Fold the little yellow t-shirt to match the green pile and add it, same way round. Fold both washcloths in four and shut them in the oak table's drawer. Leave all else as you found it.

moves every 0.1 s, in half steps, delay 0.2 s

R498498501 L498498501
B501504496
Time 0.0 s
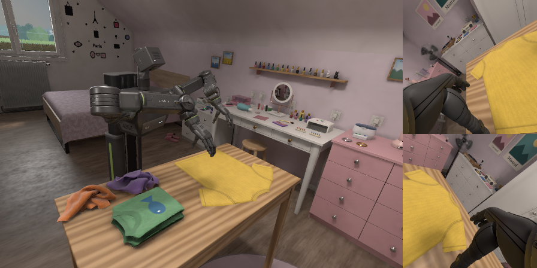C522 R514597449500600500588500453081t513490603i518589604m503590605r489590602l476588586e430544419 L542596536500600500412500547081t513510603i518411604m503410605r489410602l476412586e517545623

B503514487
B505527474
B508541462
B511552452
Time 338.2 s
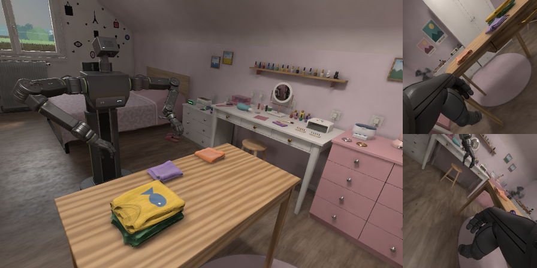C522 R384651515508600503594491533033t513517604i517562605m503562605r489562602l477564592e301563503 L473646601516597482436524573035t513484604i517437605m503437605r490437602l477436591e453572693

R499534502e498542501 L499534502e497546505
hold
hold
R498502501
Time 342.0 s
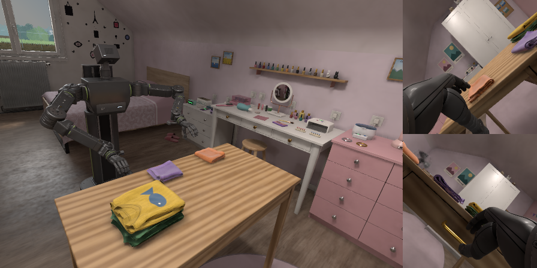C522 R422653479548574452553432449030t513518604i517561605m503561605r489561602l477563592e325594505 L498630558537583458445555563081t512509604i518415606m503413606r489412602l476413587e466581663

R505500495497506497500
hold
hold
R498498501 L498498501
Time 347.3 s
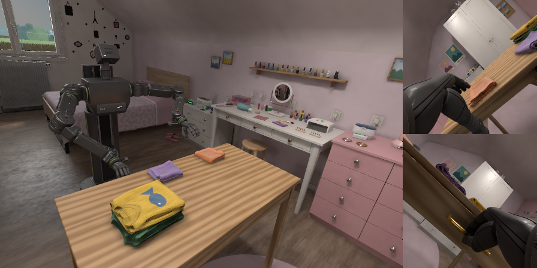C522 R424661477546571447548429448002t513533604i518548605m504548605r489550602l477545592e332601508 L500629556538582457446557562081t512509604i518415606m503413606r489412602l476413587e466582661

R463496539
R463496539
R463496539
R463496539e468514498
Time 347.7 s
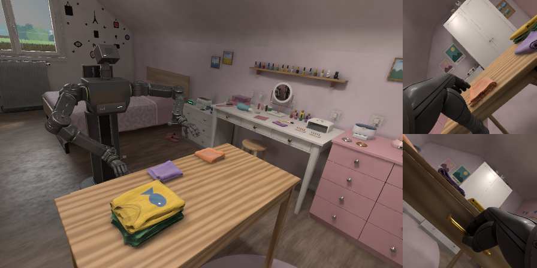C522 R419661483546571447548429448002t513533604i518548605m504548605r489550602l477545592e328601508 L500629556538582457446557562081t512509604i518415606m503413606r489412602l476413587e466582661

R464496537
R466496536
R468496534e471516501
R469496531e471518501
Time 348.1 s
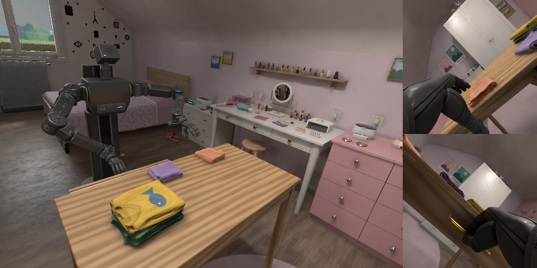C522 R415661488546571447548429448002t513533604i518548605m504548605r489550602l477545592e324602507 L500629556538582457446557562081t512509604i518415606m503413606r489412602l476413587e466582661

R470496529e470520504
R472496526e474518503
R475496523e476518504
hold
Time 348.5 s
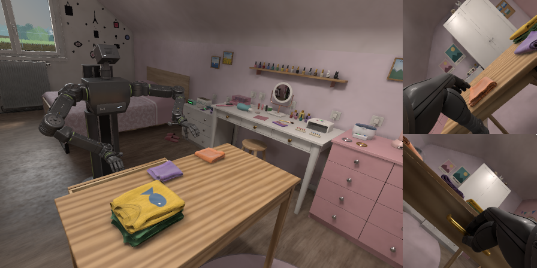C522 R411661492546571447548430448002t513533604i518548605m504548605r489550602l477545592e320605507 L500629556538582457446557562081t512509604i518415606m503413606r489412602l476413587e466582661

R487496512
hold
Rt502524488i499484493m500491495r501495498
hold
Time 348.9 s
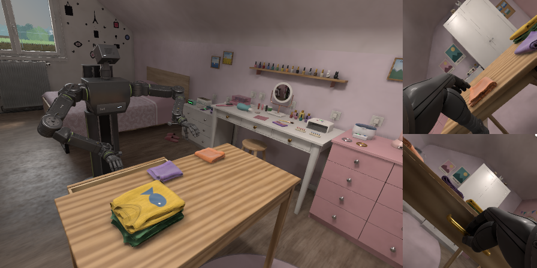C522 R410661493546571447548429448002t513533604i518548605m504548605r489550602l477545592e317607508 L500629556538582457446557562081t512509604i518415606m503413606r489412602l476413587e466582661

hold
R487498512t501523489i496486494m500492496
R480498520t501522490r501496499e485512504
R474498526t501521490i495487494e477516506
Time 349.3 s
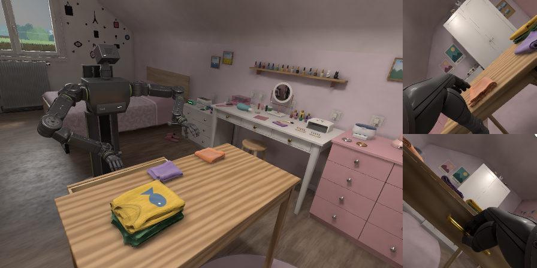C522 R410661493546571447548429448002t514533604i522547605m504548605r490549602l478545592e317607508 L500629555538582457446557562081t512509604i518415606m503413606r489412602l476413587e466582661

R471498531t501520491e471520508
R468498534m500492496l501496498e467524509
R466498534t501519491e464528512
R464498535e459532515
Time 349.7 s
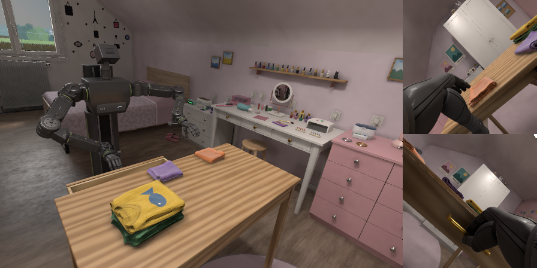C522 R407661497546571447548429448003t513533604i517548605m504549605r490550602l477545592e314608508 L500629556538582457446557562081t512509604i518415606m503413606r489412602l476413587e466582661

R462496537e457532518
R460496538e457532518
R461498540e458532520
R460498538e458532522
